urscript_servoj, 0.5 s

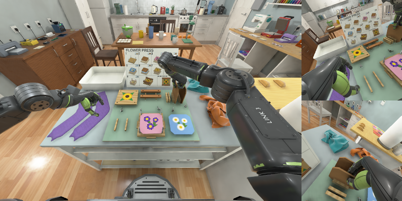R joints 93 10 -99 52 66 -104 132, 633 -172 928, 14 2 -99, 0 -100 -2, 4, tips 16 36 125, 24 56 126, 6 55 126, -10 40 66, -21 39 60. L joints 39 79 -32 131 71 -63 57, 416 252 962, 0 -34 -94, -100 -1 0, 36, tips 15 -12 124, 16 -82 125, 6 -43 74, -10 -40 66, -21 -39 60. Torso joints 371. Base. Head 0 46. Camera 103 2 1341, 69 0 -72, 0 -100 0
servoj([1.6233, 0.1683, -1.7226, 0.9017, 1.1445, -1.8066, 2.2995]) # right
rq_move(243) # right
set_thumb([0.016, 0.036, 0.125]) # right
set_index([0.024, 0.056, 0.126]) # right
set_middle([0.006, 0.055, 0.126]) # right
set_ring([-0.010, 0.040, 0.066]) # right
set_little([-0.021, 0.039, 0.060]) # right
servoj([0.6875, 1.3713, -0.5629, 2.2827, 1.2422, -1.1079, 0.9910]) # left
rq_move(160) # left
set_thumb([0.015, -0.012, 0.124]) # left
set_index([0.016, -0.082, 0.125]) # left
set_middle([0.006, -0.043, 0.074]) # left
set_ring([-0.010, -0.040, 0.066]) # left
set_little([-0.021, -0.039, 0.060]) # left
set_torso([0.371])
set_base([0.000, 0.000, 0.0000])
set_head([-0.0013, 0.8006])

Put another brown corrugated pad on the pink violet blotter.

servoj([1.7000, 0.1836, -1.7044, 0.9205, 1.1947, -1.8539, 2.2713]) # right
rq_move(255) # right
set_thumb([0.017, 0.052, 0.119]) # right
set_index([0.022, 0.047, 0.123]) # right
set_middle([0.006, 0.046, 0.122]) # right
set_ring([-0.010, 0.040, 0.063]) # right
set_little([-0.020, 0.039, 0.057]) # right
servoj([0.6845, 1.3726, -0.5638, 2.2838, 1.2395, -1.1045, 0.9921]) # left
rq_move(159) # left
set_middle([0.006, -0.044, 0.074]) # left
set_torso([0.372])
set_base([0.000, 0.000, -0.0001])
set_head([-0.0003, 0.8006])
